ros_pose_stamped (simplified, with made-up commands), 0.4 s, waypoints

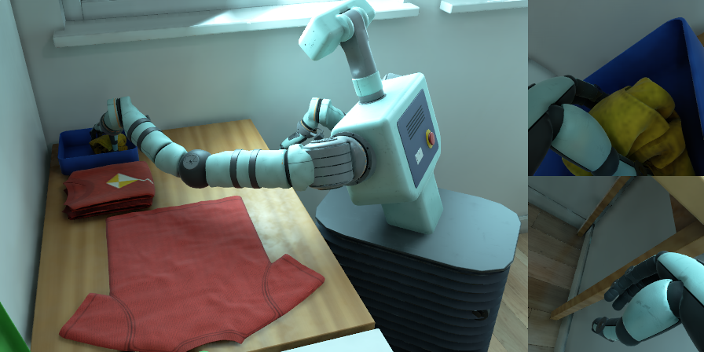R 423 -152 673, -11 0 -99, 93 35 -10, 19, tips 13 24 105, 18 56 105, 4 55 105. L 839 220 804, 17 -4 -98, -96 21 -18, 66, tips 13 2 105, 18 -77 106, 4 -76 105. Base. Camera -192 1156 1536, 41 -74 -53, -88 -48 0
right_pose: {position: {x: 0.4234, y: -0.1524, z: 0.6732}, orientation: {x: -0.569, y: -0.820, z: 0.032, w: 0.045}}
right_gripper: {position: 0.0194}
right_thumb: {thumb_x: 0.0129, thumb_y: 0.0235, thumb_z: 0.1045}
right_index: {index_x: 0.0177, index_y: 0.0556, index_z: 0.1049}
right_middle: {middle_x: 0.0039, middle_y: 0.0554, middle_z: 0.1050}
left_pose: {position: {x: 0.8393, y: 0.2200, z: 0.8036}, orientation: {x: -0.625, y: 0.776, z: -0.068, w: 0.056}}
left_gripper: {position: 0.0662}
left_thumb: {thumb_x: 0.0129, thumb_y: 0.0022, thumb_z: 0.1047}
left_index: {index_x: 0.0176, index_y: -0.0770, index_z: 0.1055}
left_middle: {middle_x: 0.0037, middle_y: -0.0762, middle_z: 0.1050}
base: {forward: 0.0000, left: 0.0000, turn_left: 0.000}

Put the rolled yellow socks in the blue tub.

right_pose: {position: {x: 0.4236, y: -0.1523, z: 0.6731}, orientation: {x: -0.569, y: -0.820, z: 0.032, w: 0.045}}
right_gripper: {position: 0.0192}
right_thumb: {thumb_x: 0.0129, thumb_y: 0.0234, thumb_z: 0.1045}
right_index: {index_x: 0.0177, index_y: 0.0555, index_z: 0.1048}
right_middle: {middle_x: 0.0039, middle_y: 0.0550, middle_z: 0.1052}
left_pose: {position: {x: 0.8362, y: 0.2209, z: 0.8085}, orientation: {x: -0.623, y: 0.779, z: -0.057, w: 0.045}}
left_gripper: {position: 0.0806}
left_thumb: {thumb_x: 0.0128, thumb_y: 0.0132, thumb_z: 0.1024}
left_index: {index_x: 0.0177, index_y: -0.0917, index_z: 0.1034}
left_middle: {middle_x: 0.0037, middle_y: -0.0912, middle_z: 0.1041}
